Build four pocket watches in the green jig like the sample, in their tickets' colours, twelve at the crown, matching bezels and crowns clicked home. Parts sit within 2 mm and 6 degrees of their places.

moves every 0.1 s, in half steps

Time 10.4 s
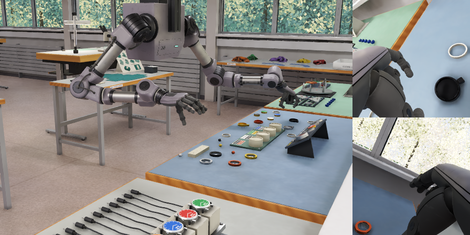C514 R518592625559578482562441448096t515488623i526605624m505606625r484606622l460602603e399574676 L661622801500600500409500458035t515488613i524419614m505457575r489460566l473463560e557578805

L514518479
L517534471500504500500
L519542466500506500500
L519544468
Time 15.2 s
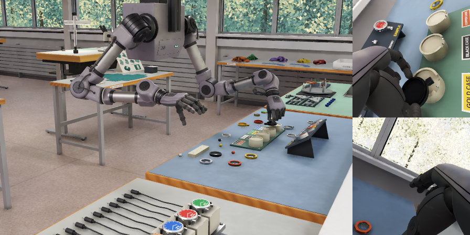C514 R518592625559578482562441448096t515488623i526605624m505606625r484606622l460602603e400574676 L618624718501600500496500600028t515482609i524424610m505455563r488457556l472460551e545589773

L436500397500574502500
L441498406500568502500
L448498419500560502500
L460498440500546500500
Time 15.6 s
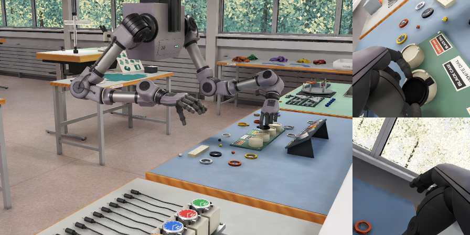C514 R518592625559578482562441448096t515488623i526605624m505606625r484606622l460602603e400574676 L606624699500600500542500591028t515482609i524424610m505455563r488457556l472460551e546584752

L474500461500528500500
L486500481500514502500
hold
hold
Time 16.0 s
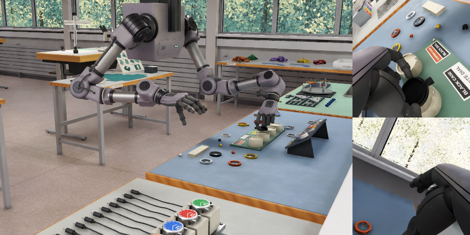C514 R518592625559578482562441448096t515488623i526605624m505606625r484606622l460602603e400574676 L603624695500600500551500586028t515482609i524424610m505455563r488457556l472460551e546582746

L500500500500500500500
hold
L500500500
L502504500
L506514499500498500500
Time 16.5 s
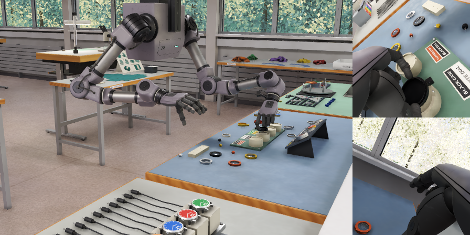C514 R518592625559578482562441448096t515488623i526605624m505606625r484606622l460602603e400574676 L603625695500600500551500586028t515482609i524424610m505455563r488457556l472460551e546582746

L506518499
L504514498
L500510498
L500510500
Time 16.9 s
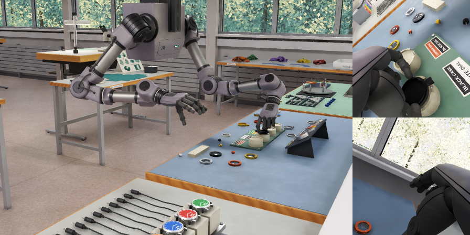C514 R518592625559578482562441448096t515488623i526605624m505606625r484606622l460602603e400574676 L604628695500600500551500586028t515482609i524424610m505455563r488457556l472460551e547582746

L500508500
L500506500
hold
hold
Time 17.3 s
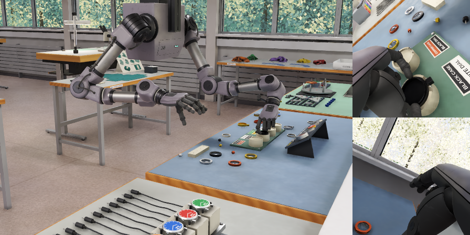C514 R518592625559578482562441448096t515488623i526605624m505606625r484606622l460602603e400574676 L604629695500600500551500586028t515482609i524424610m505455563r488457556l472460551e547582747

L500500500
hold
hold
Lt501494499i499506499
Lt500501500i500501500
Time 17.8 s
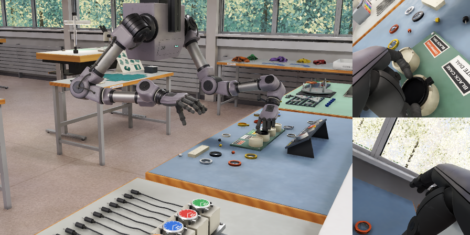C514 R518592625559578482562441448096t515488623i526605624m505606625r484606622l460602603e400574676 L604629695500600500551500586028t515482609i524424610m505455563r488457556l472460551e547582746

Li500499500
Lt500501500
Lt500502500i500498500
Lt500505503i500495504m500501505r500502504l500501504
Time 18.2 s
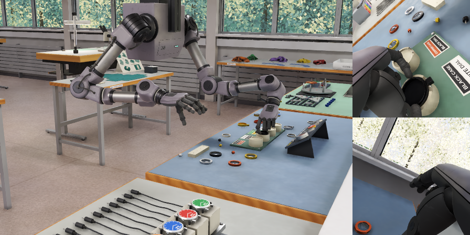C514 R518592625559578482562441448096t515488623i526605624m505606625r484606622l460602603e400574676 L604629695500600500551500586030t515484609i524423610m505455563r488458556l472460551e547582747

Lt500505504m500502507r500503506l501502505
Li500498503m500502508r500502506l501502506
Li500498502m500500506r500500505l500501504
Li500498502m500500504r500500504l500500503
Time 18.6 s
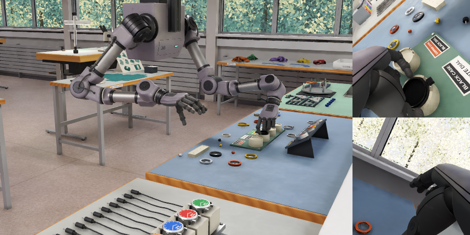C514 R518592625559578482562441448096t515488623i526605624m505606625r484606622l460602603e400574676 L604629695500600499551500586035t515488613i524421613m505457573r489460564l473462558e547582747

hold
Li500497502l500500501
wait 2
L498502500t500496496i500502496
L498498500t500498500i500501500
L500492500t501496500i500503499m500500497r500499498l500500498
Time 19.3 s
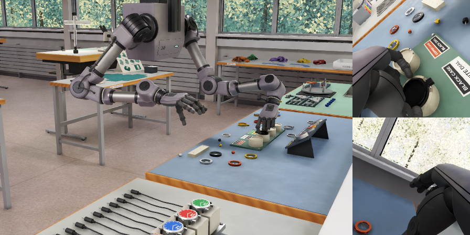C514 R518592625559578482562441448096t515488623i526605624m505606625r484606622l460602603e400574676 L604629695500600500551500586031t515486611i524422612m505457574r489460566l473462559e547582747

L502486500t501497499i500503499r500500497
L503484506500496500500t500501498i500499498m500500501r500500501l500500501
L506486519500492500500t499502499i500498500
L512494541500486500500t500499500i500501500m500500501r500500501l500500501
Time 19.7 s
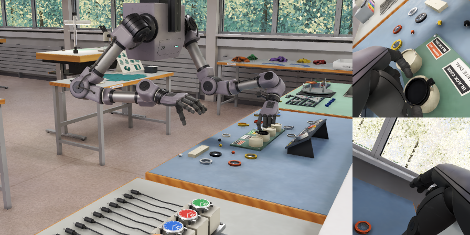C514 R518592625559578482562441448096t515488623i526605624m505606625r484606622l460602603e400574676 L605625698500600500547500588031t515485610i524422612m505457574r489460566l473462559e546582748

L522498564500478500500t500500498i500501498m500500501r500500501
L532500589500468500500t500499500i500501500
L536502608500462500500t500497499i500502499m500500498r500500498l500500498
L537502616500458500500t500500499i500499500m500499500r500499500l500500501
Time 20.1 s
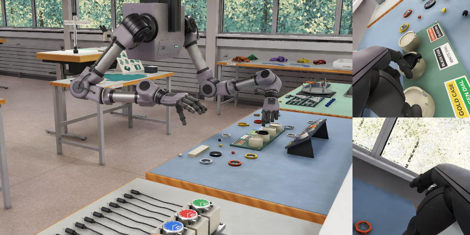C514 R518592625559578482562441448096t515488623i526605624m505606625r484606622l460602603e399574676 L612625718500600500523500597027t515483609i524424611m505457573r489460565l473462558e546588766

L539500616500458500500t500498499i500502499m500500499r500500499l500500499
L541500620500456500500t500501499i500499499m500500501r500500501l500500501
L541500620500456500500i500500499m500500501
L541500620500456500500t500501500
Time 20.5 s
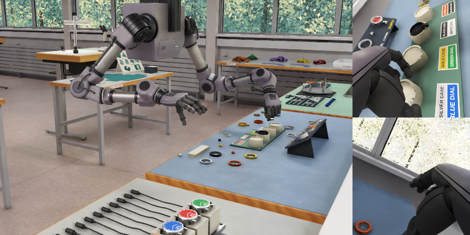C514 R518592625559578482562441448096t515488623i526605624m505606625r484606622l460602603e399574676 L619625741500600500494500600028t515483608i524424610m505457574r489460565l473462559e547587795

L541500616500458500500
L541502616500458500500
L541502618500458500500
L541500620500456498500
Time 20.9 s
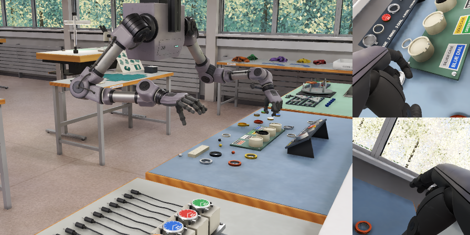C514 R518592625559578482562441448096t515488623i526605624m505606625r484606622l460602603e399574676 L629625770500600500459500591028t515484608i524424610m505456574r489460566l473462559e547577820

L539500618500456498500
L541502620500456500500
L541500620500458500500
L541500618500458498500
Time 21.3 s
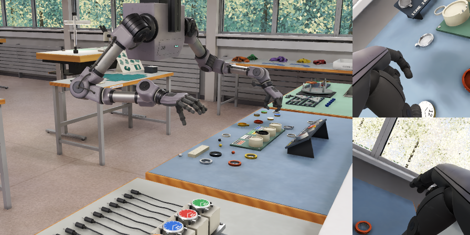C514 R518592625559578482562441448096t515488623i526605624m505606625r484606622l460602603e399574676 L637625794499600500434500575028t515484608i524424610m505456574r489460566l473462559e547563837

L539500616500456498500
L539502616502456500500
L541500618502456500500
L541500618500458498500
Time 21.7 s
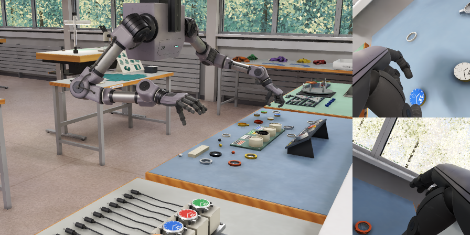C514 R518592625559578482562441448096t515488623i526605624m505606625r484606622l460602603e399574676 L647625823500600500411500546028t515484608i524424610m505456574r489460566l473462559e548554843

L539500614502460498500
L535502600502464500500
L528502581502470500500
L519502556502478500500
